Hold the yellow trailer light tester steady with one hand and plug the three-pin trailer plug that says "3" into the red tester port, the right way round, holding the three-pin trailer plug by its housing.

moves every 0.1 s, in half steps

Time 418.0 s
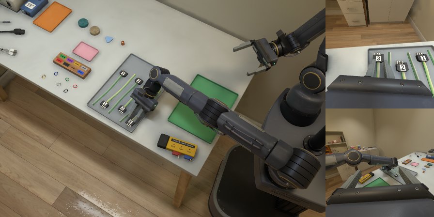C561 R586766452407510465464498593110e670688466 L479834421450568446426499568022e558771397

L498500500
hold
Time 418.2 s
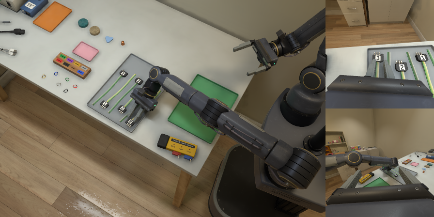C561 R586766452407510465464498593110e670688466 L478834422450568446426499568022e558772398

L500498498502500500517
L502498498
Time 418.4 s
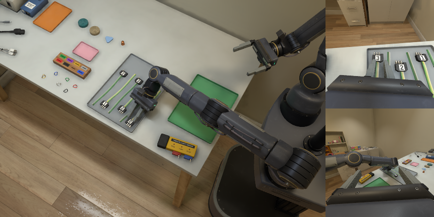C561 R586766452407510465464498593110e670688466 L478834422450568447426499568022e558772398

L503496496
L507494491
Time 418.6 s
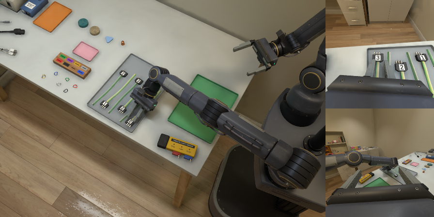C561 R586766452407510465464498593110e670688466 L478834422450568447426499568031e558771397

L511492489
L511494491
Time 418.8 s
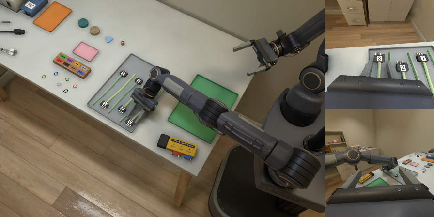C561 R586766452407510465464498593110e670688466 L479833421450568447426499568039e556767395

L507496493
hold
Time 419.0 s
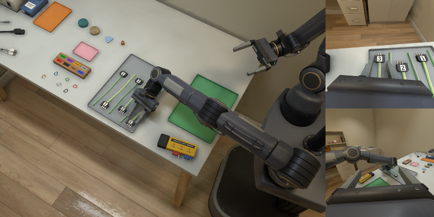C561 R586766452407510465464498593110e670688466 L480833421450568447426499568039e556766394

hold
hold
L497500492
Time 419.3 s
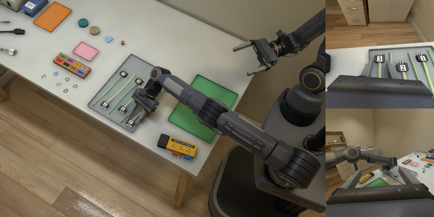C561 R586766452407510465464498593110e670688466 L480833420450568447426499568039e556765394

L492500485
L487502479
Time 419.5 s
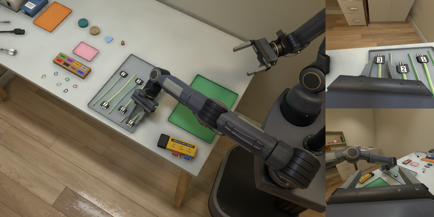C561 R586766452407510465464498593110e670688466 L479833420450568447426499568039e555766394

L485502478498500500500
L490502483
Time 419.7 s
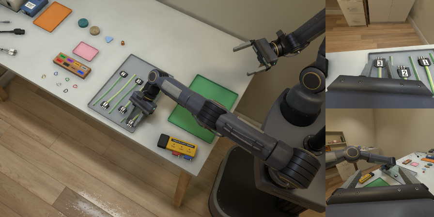C561 R586766452407510465464498593110e670688466 L477833417450568446426500568039e554766393

L495504491
hold
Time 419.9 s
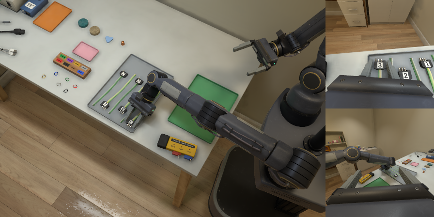C561 R586766452407510465464498593110e670688466 L476834416450568446426500568039e554767392

hold
L502500500500500500461
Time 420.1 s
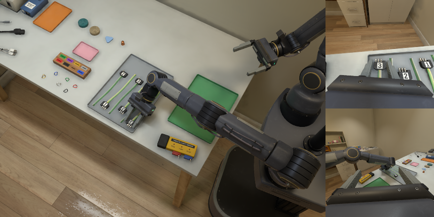C561 R586766452407510465464498593110e670688466 L476834416450568446426500568039e554767392

hold
hold
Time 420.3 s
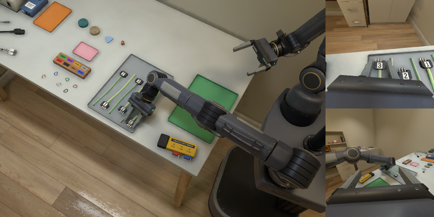C561 R586766452407510465464498593110e670688466 L476834416450568446426500568039e554767393

hold
hold
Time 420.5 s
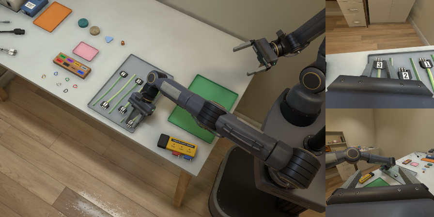C561 R586766452407510465464498593110e670688466 L476834416450568446426500568035e554767393

hold
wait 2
L502490498
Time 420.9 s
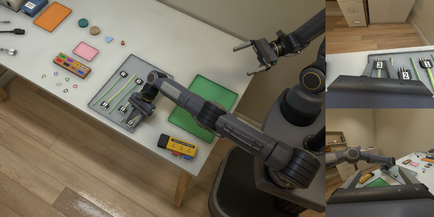C561 R586766452407510465464498593110e670688466 L476834416450568446426500568034e554767393

L502480498502504500500
L501458496500510500500
